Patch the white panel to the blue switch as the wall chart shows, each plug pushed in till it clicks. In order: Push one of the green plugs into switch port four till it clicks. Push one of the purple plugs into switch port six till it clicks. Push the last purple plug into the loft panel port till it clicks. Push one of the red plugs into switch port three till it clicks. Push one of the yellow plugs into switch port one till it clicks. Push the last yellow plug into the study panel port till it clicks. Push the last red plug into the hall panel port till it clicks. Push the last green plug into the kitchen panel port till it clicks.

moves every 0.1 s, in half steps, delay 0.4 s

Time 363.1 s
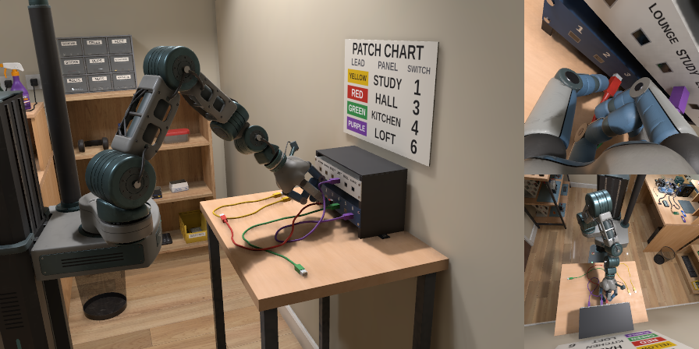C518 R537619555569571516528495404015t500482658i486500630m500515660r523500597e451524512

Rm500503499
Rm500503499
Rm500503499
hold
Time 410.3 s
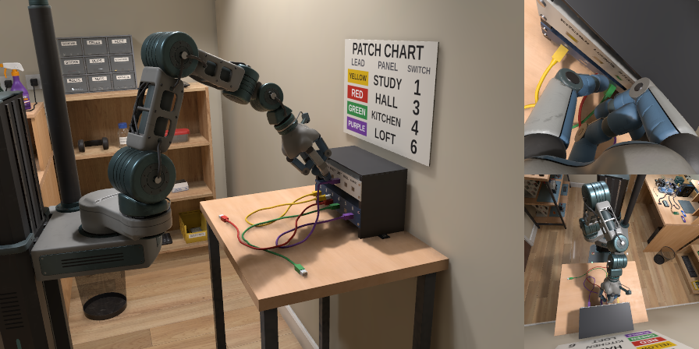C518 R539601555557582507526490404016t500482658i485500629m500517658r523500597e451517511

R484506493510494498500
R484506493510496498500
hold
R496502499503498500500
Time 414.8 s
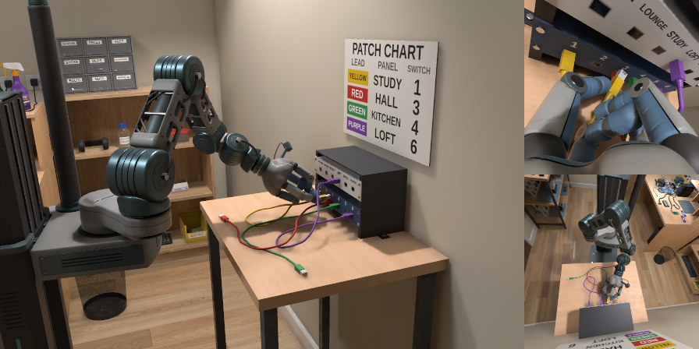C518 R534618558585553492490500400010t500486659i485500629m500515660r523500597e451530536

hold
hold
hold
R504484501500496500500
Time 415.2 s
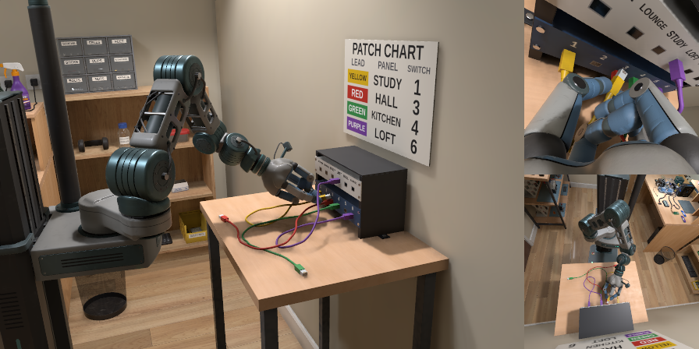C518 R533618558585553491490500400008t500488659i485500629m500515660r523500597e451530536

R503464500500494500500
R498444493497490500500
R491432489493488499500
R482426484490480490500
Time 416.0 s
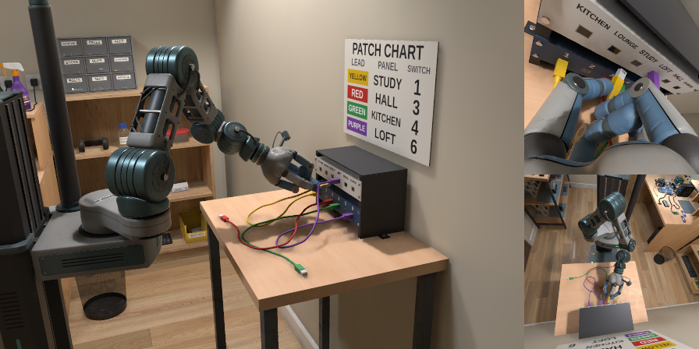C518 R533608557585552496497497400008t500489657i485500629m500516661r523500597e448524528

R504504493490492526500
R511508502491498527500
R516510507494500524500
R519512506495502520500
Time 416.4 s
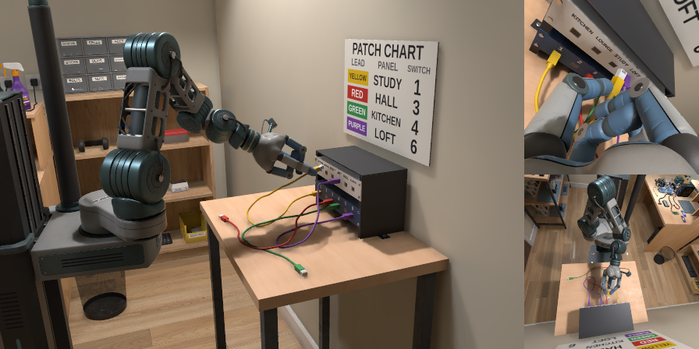C518 R528597553586551507515487402008t500489657i485500629m500516661r523500597e440516513

R521514506495502520500
R520514508496502519500
R517510508496502516500
R510506504499502510500
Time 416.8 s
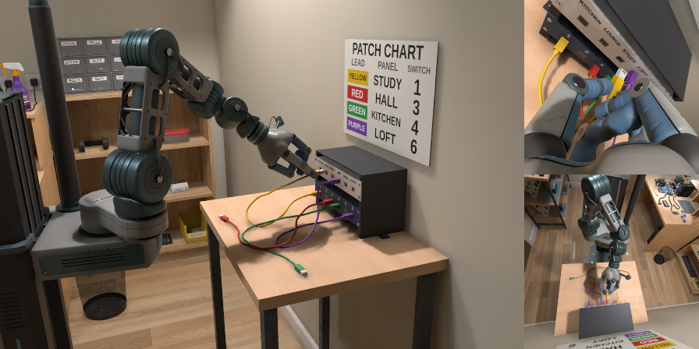C518 R530598553575566506521484404008t500489657i485500629m500516661r523500597e442515508

hold
hold
hold
hold
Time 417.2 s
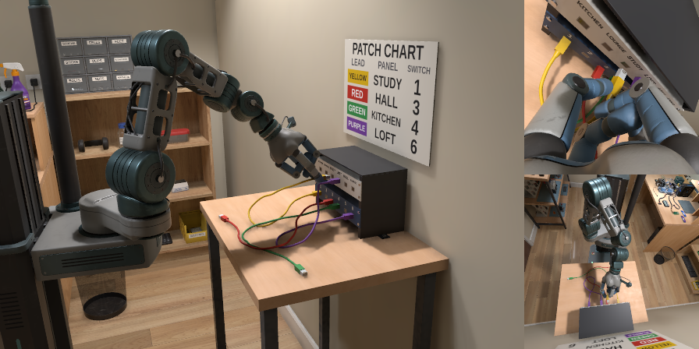C518 R534602554565576502522484404008t500489657i485500629m500516661r523500597e447516512

R501502501497502494500
R504502504494504489500
R506500505494502492500
R506500503
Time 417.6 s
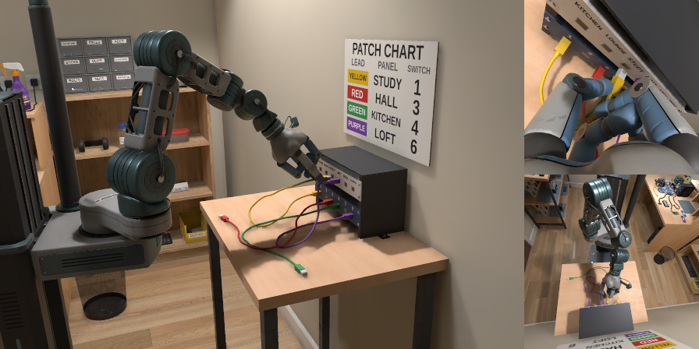C518 R534602554565576502522485404008t500489657i485500629m500516661r523500597e447516512

hold
hold
hold
R497498500
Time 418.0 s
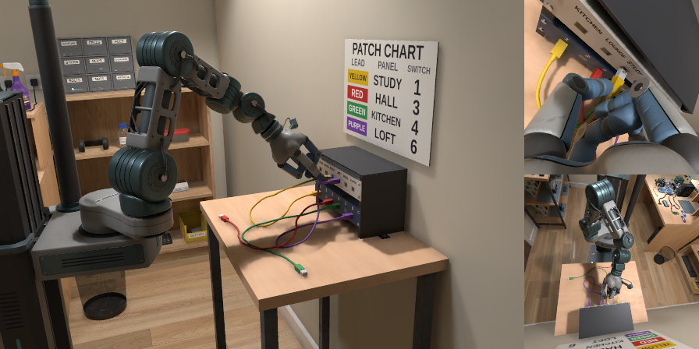C518 R535602555568573499519481404008t500489657i485500629m500516661r523500597e448517515

R496498499
R500498500
R504500501
hold
hold
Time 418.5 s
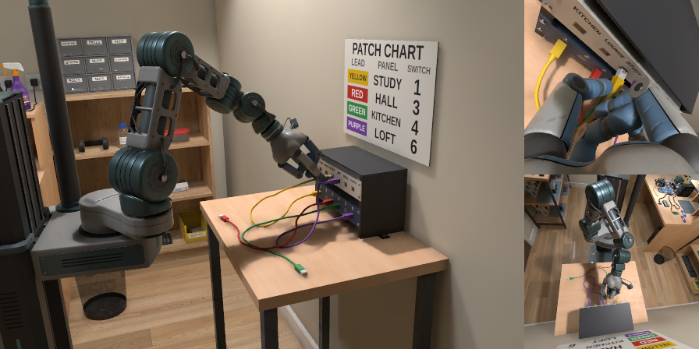C518 R535602555568573499519481404008t500489657i485500629m500516661r523500597e448517515

hold
R496500499
R494500497
R499498499
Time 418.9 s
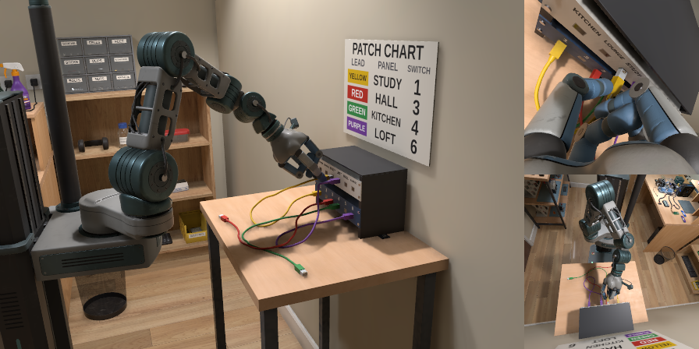C518 R535602555568573499519481404008t500489657i485500629m500516661r523500597e448517515

R504498501
hold
hold
hold
R501500501
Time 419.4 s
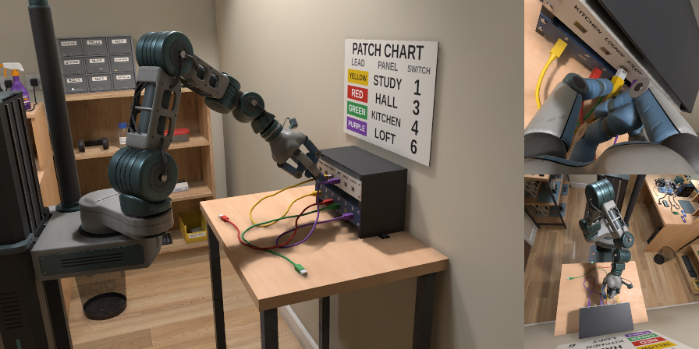C518 R535602555568573499519481404008t500489657i485500629m500516661r523500597e448517515

R504500501
R504500501
R504500501
R506500503
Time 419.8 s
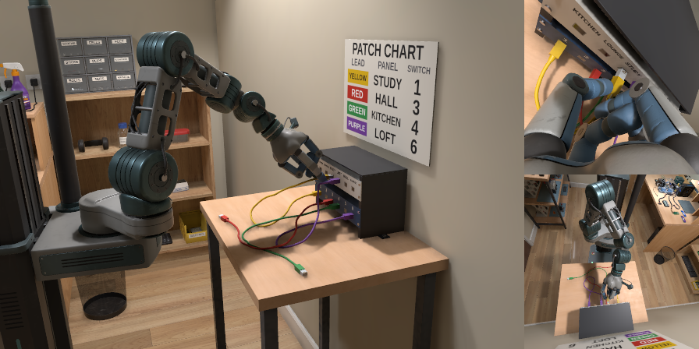C518 R535601555568573499519481404008t500489657i485500629m500516661r523500597e448517515

R506500503
hold
hold
R504500501501500499500
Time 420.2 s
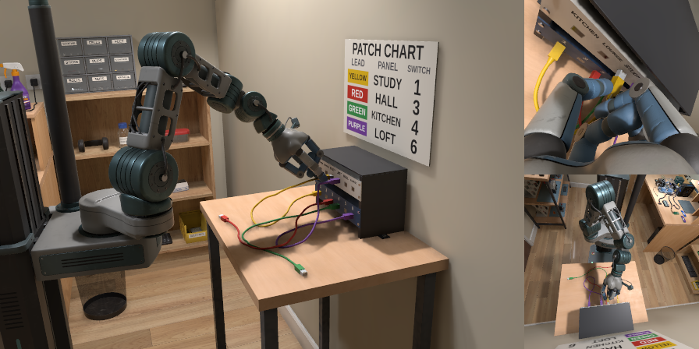C518 R536602555568573499519481404008t500489657i485500629m500516661r523500597e449517515

R507500501
R509502503
hold
R507500504
hold
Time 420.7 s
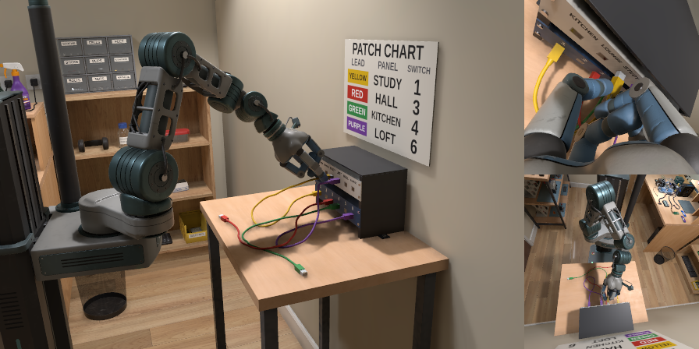C518 R536602555568573499519481404008t500490657i485500629m500516661r523500597e449517516

hold
hold
R507502501
R509502503
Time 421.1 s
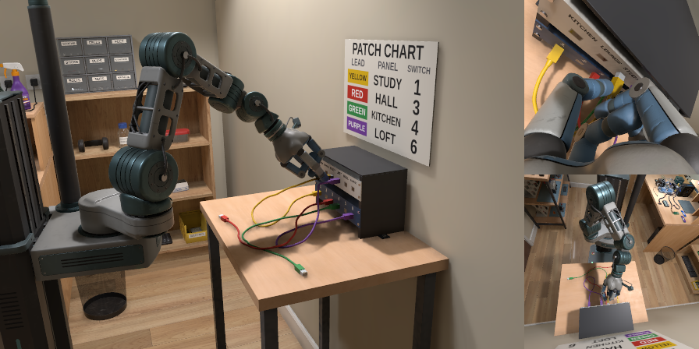C518 R537602555568573499519481404007t500490657i485500629m500516661r523500597e449517516

R511500502
R509500503
hold
hold
Rt500492500m500503499
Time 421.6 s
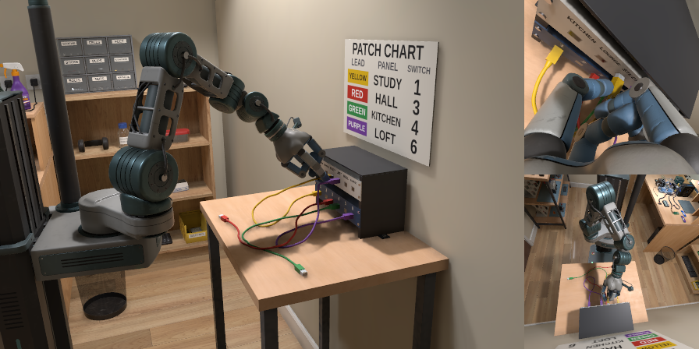C518 R537602556568573499519481404007t500490657i485500629m500516661r523500597e450517516

Rt500486500m500510500
Rt500484499
Rt500491500m500507499
R500500500t500502501m500496497
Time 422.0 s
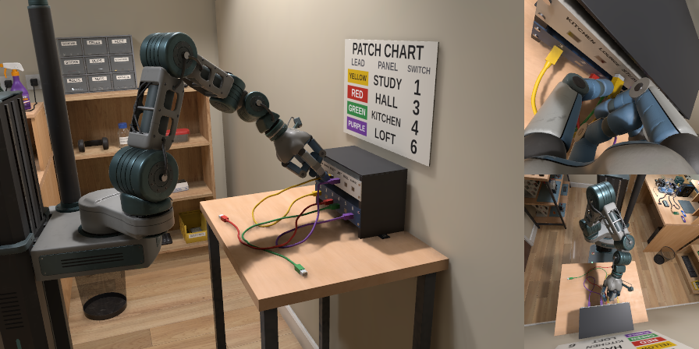C518 R538602556568573499519481404008t500490657i485500629m500517661r523500597e450517516

Rt500507502m500494497
Rm500494498
hold
hold
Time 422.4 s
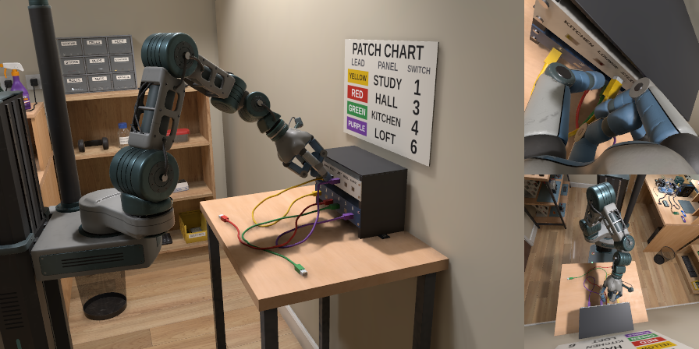C518 R538602556569573499519481404031t500475656i485500629m500525660r523500597e450517516

hold
R496500496504496501500
R493502493510494501500
R490502490513492504500
R490502493513490504500
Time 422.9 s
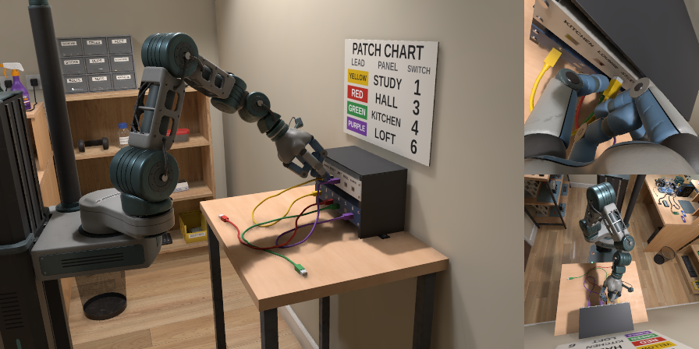C518 R538602556569573499519481404018t500482658i485500629m500519658r523500597e450517516

R491500492513490504500
R491502492511490505500
R491502492513490507500
R493502493511490505500
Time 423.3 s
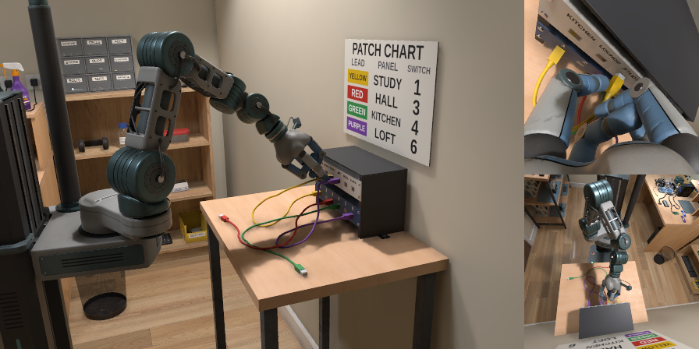C518 R537602555568573506523487404018t500482658i485500629m500518658r523500597e448516512

R494500495509494503500
hold
hold
hold
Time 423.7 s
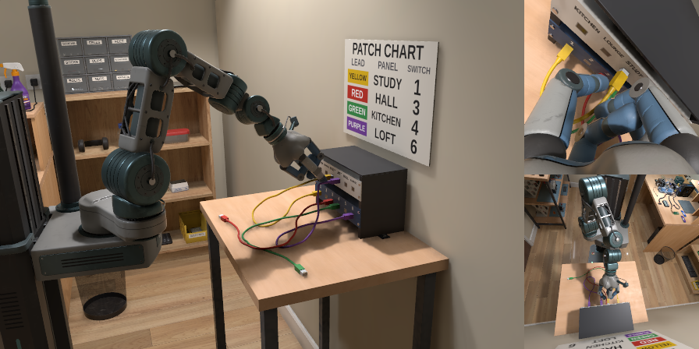C518 R535602554565574517530496405018t500482658i485500629m500518658r523500597e446515506

hold
Rt500510499m500489499
hold
hold
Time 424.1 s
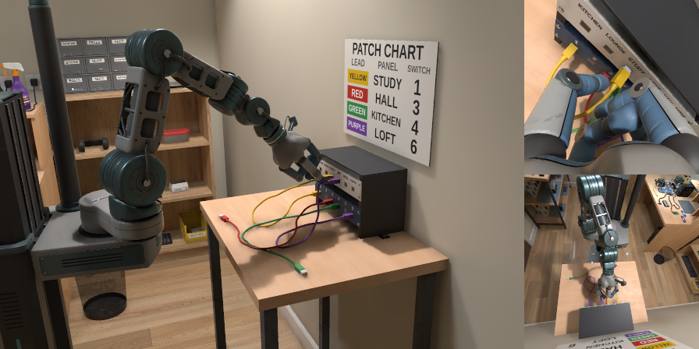C518 R534602553563574522533500405017t500482658i485500629m500518658r523500597e445515503

Rt500506498m500495498
Rt500509497m500492496
Rt500511495m500489494
Rt500513494m500486492
Rt500514492m500483490
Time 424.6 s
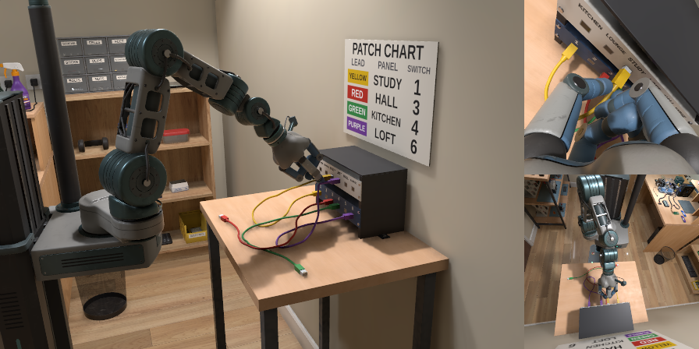C518 R534603554563574522533500405003t500489658i485500629m500511658r523500597e445515503

Rt500515490m500480488
Rt500516488m500479488
hold
hold
hold
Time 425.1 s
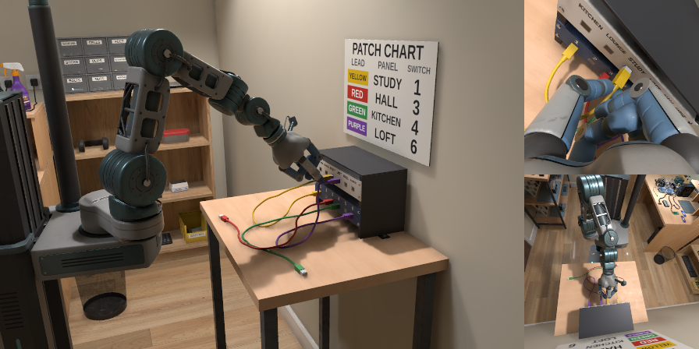C518 R534602554563574522533500405002t500490658i485500629m500512658r523500597e445515503

R504500501
R510500504
R514498505
R517498505
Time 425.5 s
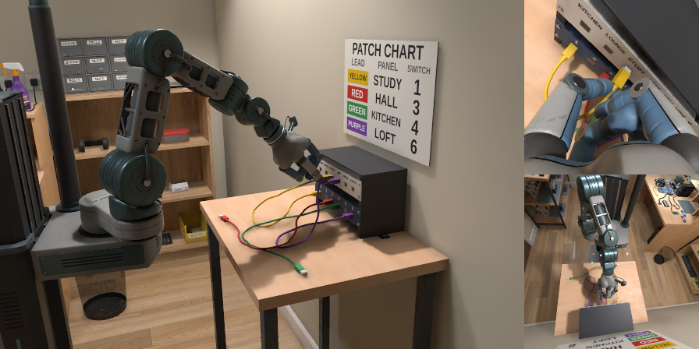C518 R534603553563574522533500405002t500489657i485500629m500510657r523500597e445515504

R521498506t500506499m500495498
R524498506t500508499m500493497
R526498508t500511498m500490496
R526500508t500513495m500486493
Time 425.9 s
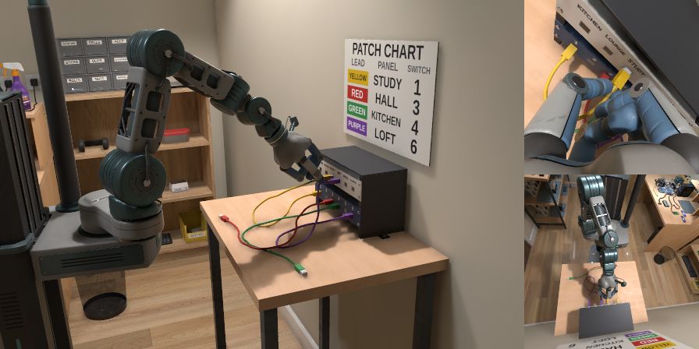C518 R535603554563575522533500406002t500489657i485500629m500510657r523500597e446515504

R530502509t500513493m500481490
R533502509t500513491m500479488
R533500509
hold
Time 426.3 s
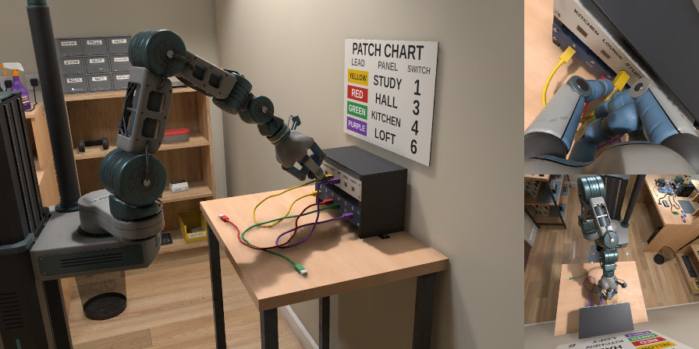C518 R536602554562575521533500406002t500491659i485500629m500513659r523500597e447516505

R524500506
R519500506
R513500504
R509500503
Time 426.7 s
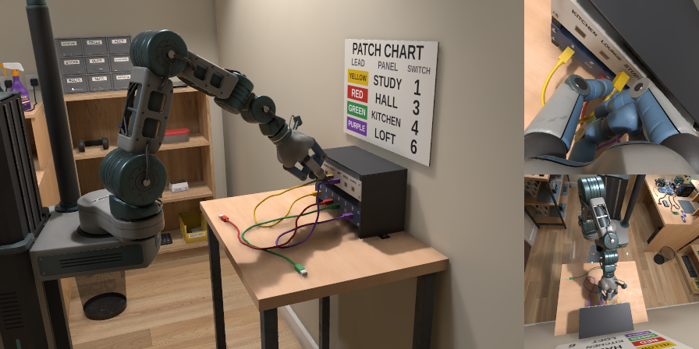C518 R537603554562576521533500406002t500490658i485500629m500511658r523500597e448516505

R503500500
R500500500
R500502500
Rt500504498m500493497
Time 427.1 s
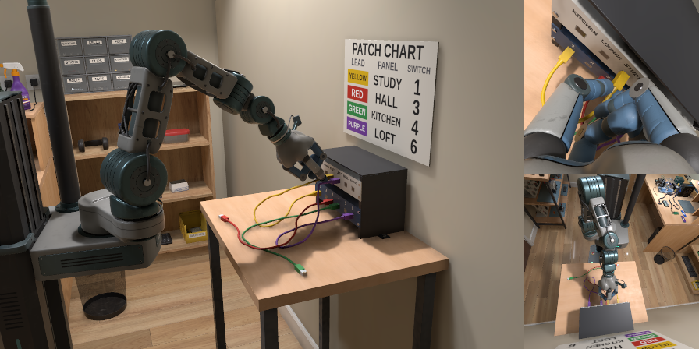C518 R537602554562575521533500405002t500490658i485500629m500511658r523500597e447516505

Rt500506497m500489495
R503500500t500507495m500486493
Rt500510494m500482491
Rt500492497m500496496
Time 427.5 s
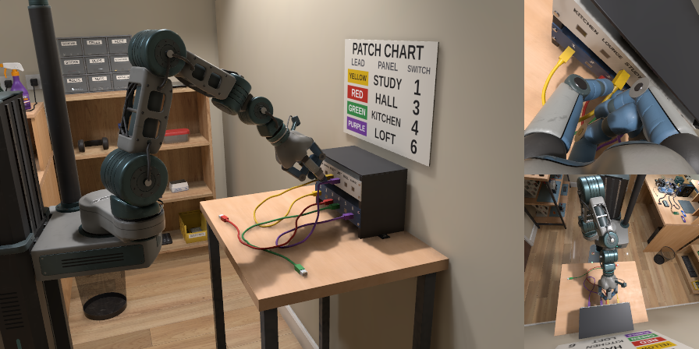C518 R536602554563574522533500405002t500490658i485500629m500511658r523500597e446515504

Rt500486497m500504498
Rt500486497m500510500
Rt500492501m500511501
Rt500502503m500507502
Rt500506503m500501501
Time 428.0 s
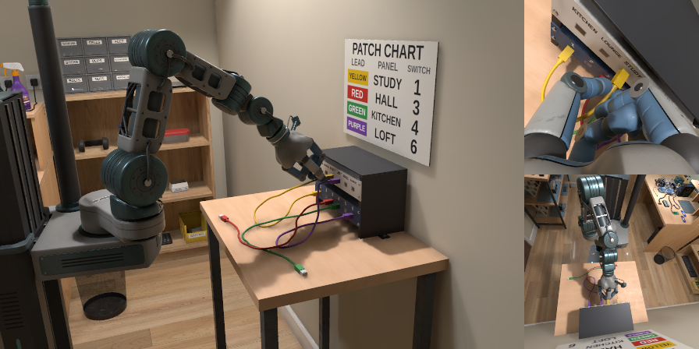C518 R536602554563574522532500405005t500486656i485500629m500510656r523500597e446515504

hold
Rt500504500m500498500
hold
hold
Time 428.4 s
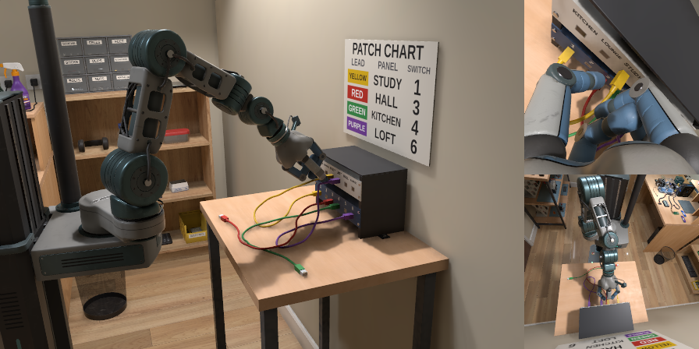C518 R536602554563574522533500405024t500477657i485500629m500520657r523500597e446515504

R486484495
R471468490499494501500
R453460486497478503500
R441466484497462506500
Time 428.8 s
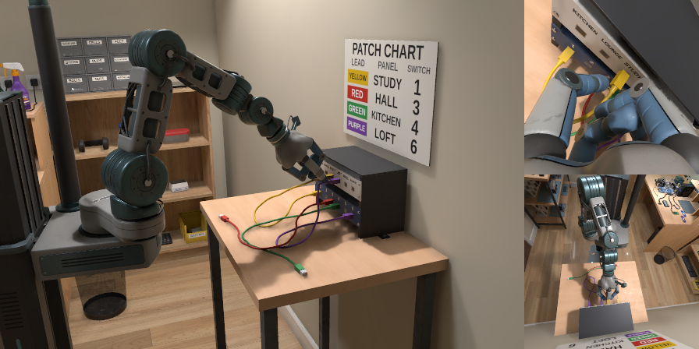C518 R536602554563574522533500405017t500482657i485500629m500518658r523500597e446515504

R437480482496448507500
R437490485495440509500
R440498488495438509500
R442502489496436507500
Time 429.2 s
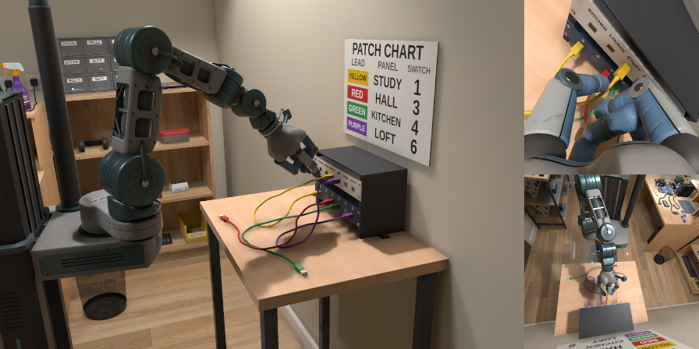C518 R529596552560575527542499409017t500482657i485500629m500518658r523500597e440514499

R440506488497436506500
R442510486500436503500
R443516488503436500500
R442522489506438500500
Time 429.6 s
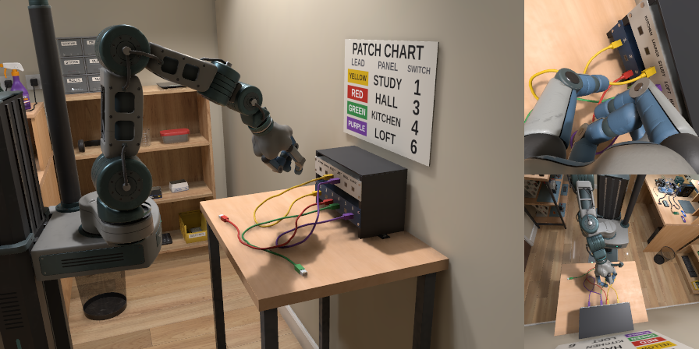C518 R516594550541579545575499434017t500482657i485500629m500518658r523500597e432513490

R442526489510438501500
R444530489513440501500
R447534489514440502500e565532487
R449538490516442504500
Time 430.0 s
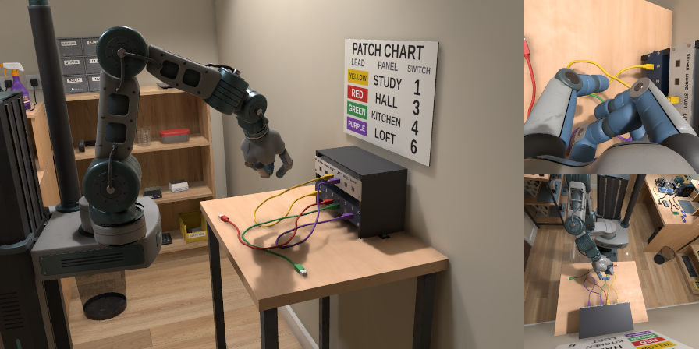C518 R501598548514579559598499478017t500482657i485500629m500518658r523500597e435514487

R447540492517442505500
R450542495517444508500
R456554497514454508500
R466564498510466507500
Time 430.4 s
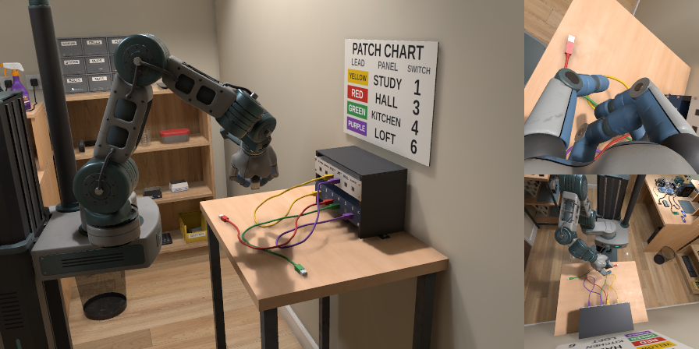C518 R490603546490574566599500515017t500482657i485500629m500518658r523500597e443517485

R479560502504480504500
R492546503
R497526503
hold
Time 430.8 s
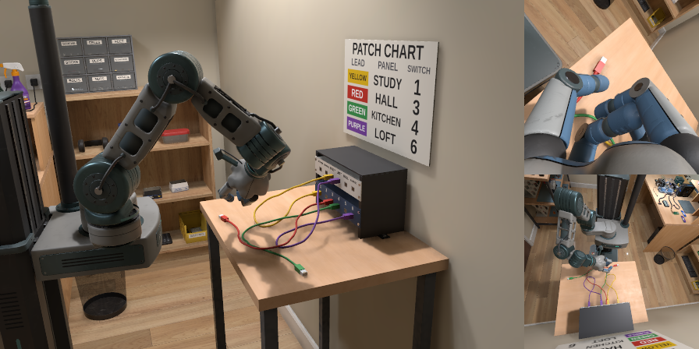C518 R480613545463566566587500549017t500482657i485500629m500518658r523500597e459526484

hold
hold
hold
R489510515
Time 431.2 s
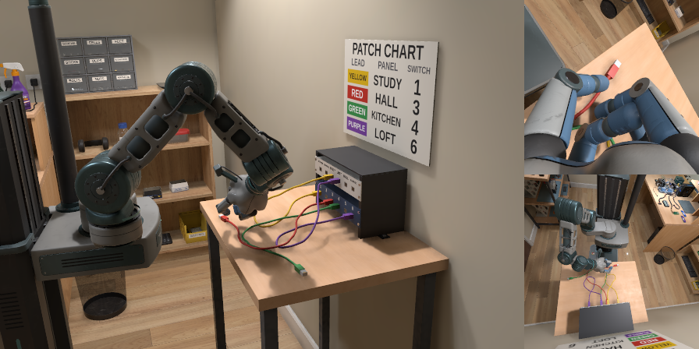C518 R477621546458564564584501555017t500482657i485500629m500518658r523500597e466531486

R478522529
R473530538501502499500
R476530535
R481528523
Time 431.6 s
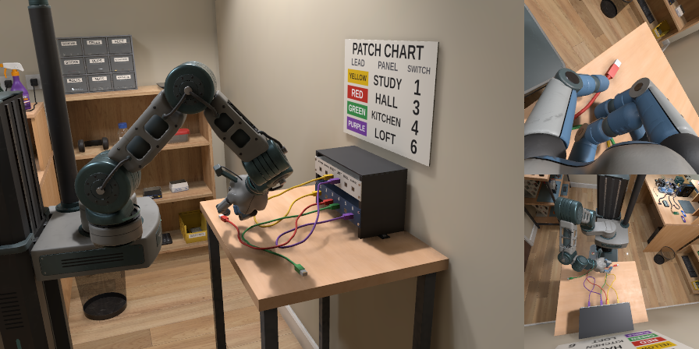C518 R477622546458564564584501554017t500482657i485500629m500518658r523500597e466531486

R489524515
R497514506
hold
R500500500
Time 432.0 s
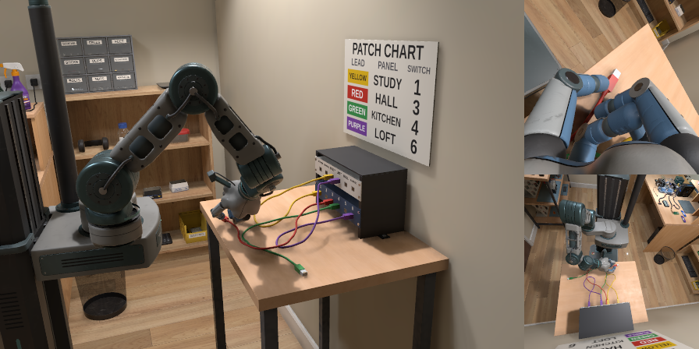C518 R472627553459564565584500554017t500482657i485500629m500518658r523500597e466532490

hold
hold
hold
hold
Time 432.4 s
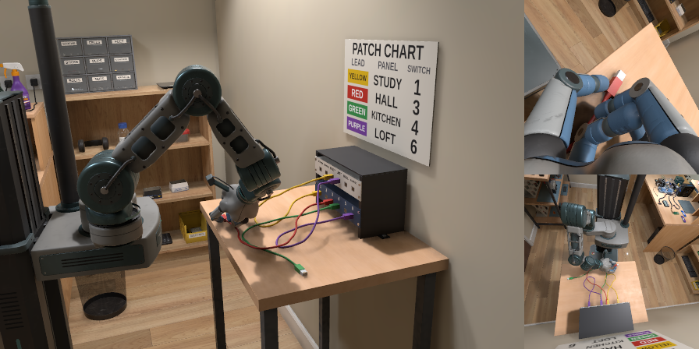C518 R472630554459564565584500554017t500482657i485500629m500518658r523500597e467534491

R499502501
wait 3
Rt500508500m500492500
hold
Rm500493500
Rt500508499m500490498
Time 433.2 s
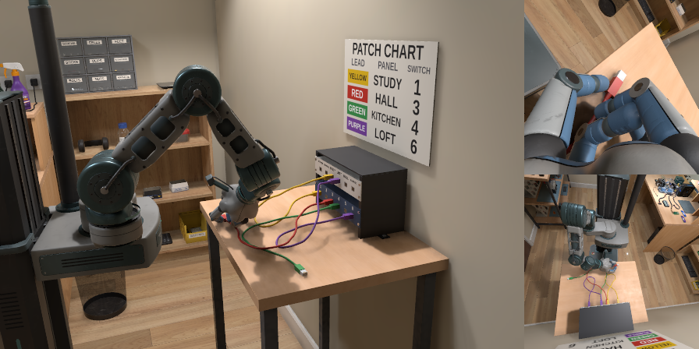C518 R472630554459564565584500554017t500482657i485500629m500518658r523500597e467534491

Rt500511497m500487496
Rt500514495m500485495
Rt500516492m500481492
Rt500518489m500478488
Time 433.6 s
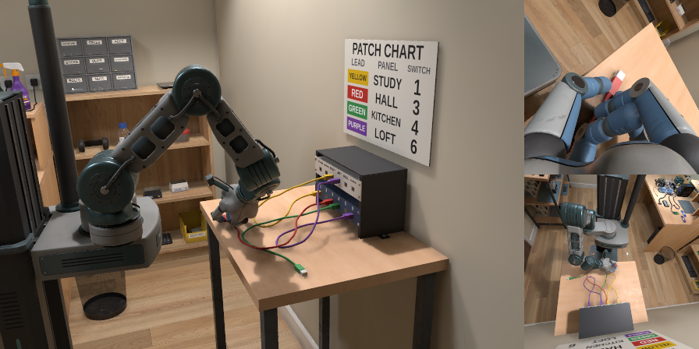C518 R472630554459564565584500554009t500486659i485500629m500515659r523500597e467533491

Rt500519486m500479489
hold
hold
hold
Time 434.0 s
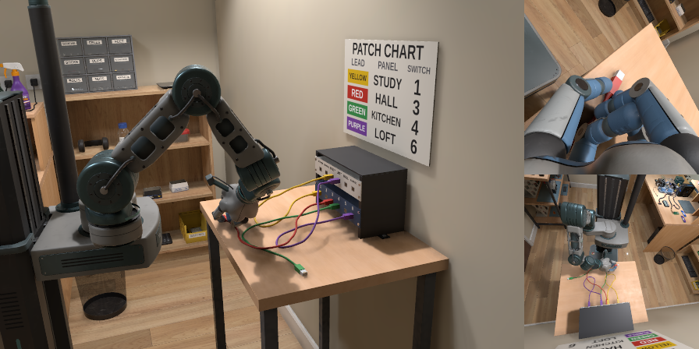C518 R472630554459564565584499554007t500488660i485500629m500514661r523500597e467533491

hold
R500488500499508501500
R499472501499516501500
R497464500500518500500e457478484
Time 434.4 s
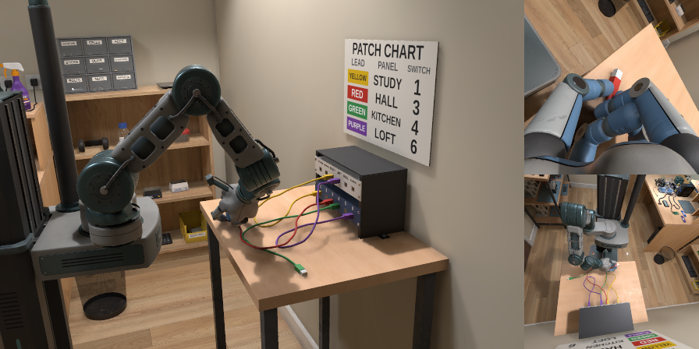C518 R471630554459564565584499554006t500491656i485500629m500516662r523500597e467533491

R499468499500514500500t500492506
R499480499500508500500
hold
hold
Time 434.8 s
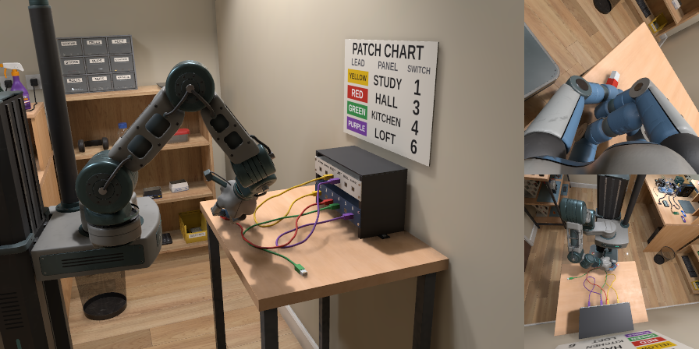C518 R471626555464564567588500547000t500499652i485500629m500510659r523500597e464531490

hold
Rt500493500m500510501
Rt500493499m500510501
Rm500510501
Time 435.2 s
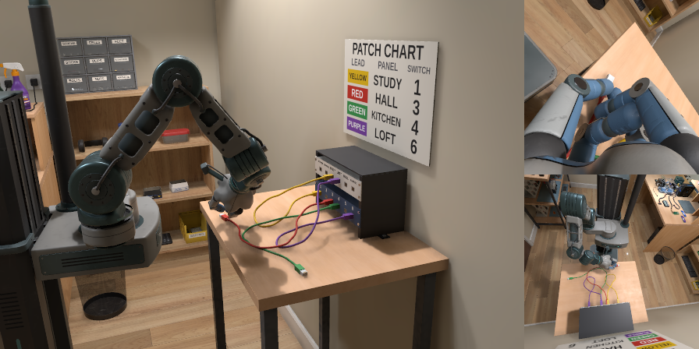C518 R471623554467564569590500543000t500489658i485500629m500505657r523500597e459528489

Rm500509501
hold
hold
hold
hold
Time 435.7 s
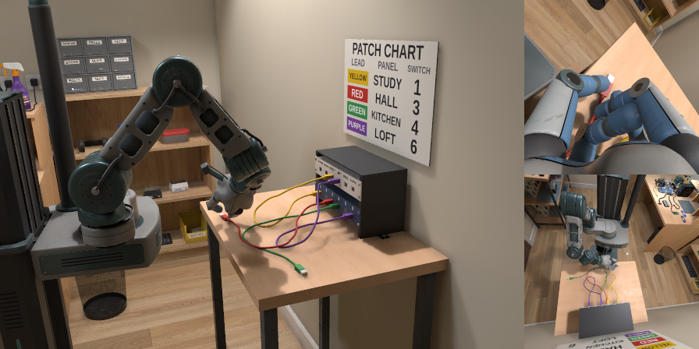C518 R471623554467564569590500543012t500482657i485500629m500513657r523500597e459528489

hold
R502510504500492500500
R503520508500484500500
R505526513500482500500
R503528511500484500500
